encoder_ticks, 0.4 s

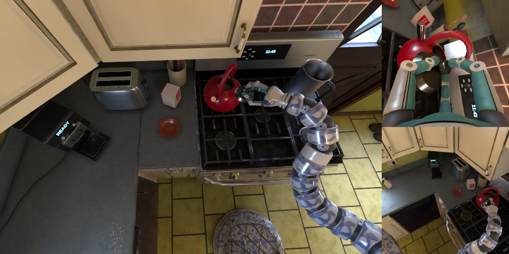R joints 5 15 -28 25 -1 -30 23, 858 233 1156, 56 78 -28, 78 -39 48, 25, tips 0 -23 146, 13 7 143, -21 12 146. Torso joints 477. Camera 412 494 1775, 38 0 -92, 0 -100 1
2099,2224,1724,2328,2039,1705,2307,25,0,-23,146,13,7,143,-21,12,146,477

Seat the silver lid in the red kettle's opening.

2125,2228,1727,2319,2055,1709,2310,11,0,-15,143,13,6,143,-13,3,142,477
